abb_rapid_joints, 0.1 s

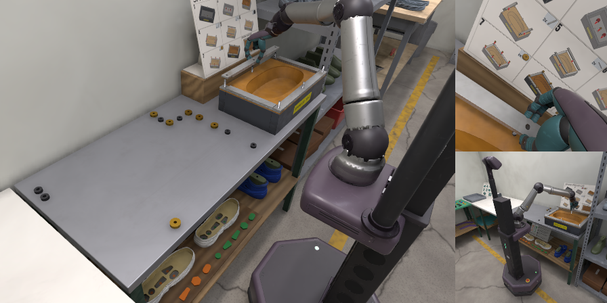R joints 41 40 5 66 29 47 -54, 620 -324 979, 2 3 -100, 100 2 2, 25, tips 15 27 124, 23 66 126, 7 66 126, -10 43 56, -22 42 51. Torso joints 601. Base. Camera 0 777 1509, 42 -65 -64, -81 -59 7
MoveAbsJ [40.8,40.1,4.6,66.5,29.3,47.1,-53.7], vmax, fine, tool0;
g_MoveTo 24.9;
Set_thumb [14.8,26.5,124.5];
Set_index [23.5,66.3,125.5];
Set_middle [6.6,66.5,125.8];
Set_ring [-9.7,42.5,55.9];
Set_little [-21.9,41.7,50.6];
Set_torso [600.5];
Set_base [0.0,0.0,0.0];

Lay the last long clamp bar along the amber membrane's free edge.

MoveAbsJ [40.7,40.0,4.6,66.4,29.3,47.2,-53.7], vmax, fine, tool0;
g_MoveTo 9.8;
Set_thumb [16.1,44.5,119.4];
Set_index [22.4,57.3,123.3];
Set_middle [6.2,57.2,122.6];
Set_ring [-9.9,41.9,56.1];
Set_little [-21.6,41.7,50.5];
Set_base [0.0,-0.1,0.0];
